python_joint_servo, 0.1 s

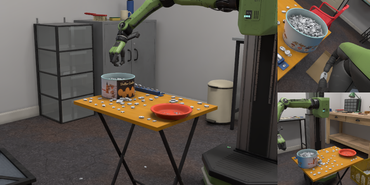R joints -55 101 60 38 93, 385 -627 109, -6 3 -100, 98 19 -5, 8, tips 18 30 107, 18 63 108, 7 44 68, -10 41 61. Torso joints 546. Base. Camera 1705 800 444, -70 -67 -24, -70 72 1
arm.servo_j([-0.965, 1.761, 1.050, 0.662, 1.626])
arm.gripper.move(0.008)
arm.move_thumb(0.018, 0.030, 0.107)
arm.move_index(0.018, 0.063, 0.108)
arm.move_middle(0.007, 0.044, 0.068)
arm.move_ring(-0.010, 0.041, 0.061)
torso.move(0.546)
base.move(0.000, 0.000, 0.000)

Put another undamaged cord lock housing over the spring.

arm.servo_j([-0.934, 1.733, 1.089, 0.646, 1.561])
arm.gripper.move(0.005)
arm.move_thumb(0.018, 0.031, 0.106)
arm.move_index(0.018, 0.060, 0.107)
